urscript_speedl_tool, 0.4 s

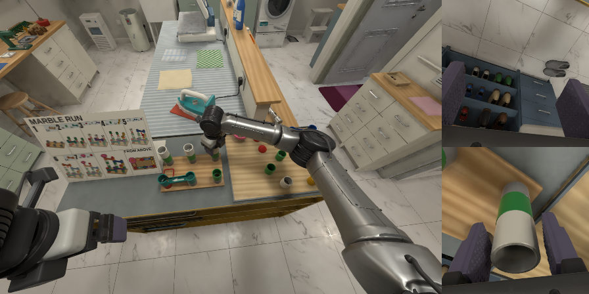R -29 542 344, 0 100 0, 64 0 77, 52. L -238 318 0, 0 100 0, 95 0 31, 94. Base. Head -18 57. Camera 657, 0 84 54, 100 0 0

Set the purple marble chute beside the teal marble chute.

speedl(in_tool([-0.014, 0.014, -0.125, 0.00, 0.00, 0.06]), a=5) # right
rq_move(141) # right
speedl(in_tool([0.000, 0.000, 0.000, 0.00, 0.00, 0.00]), a=5) # left
rq_move(0) # left
set_base([0.000, 0.000, 0.000])
set_head([0.00, 0.00])
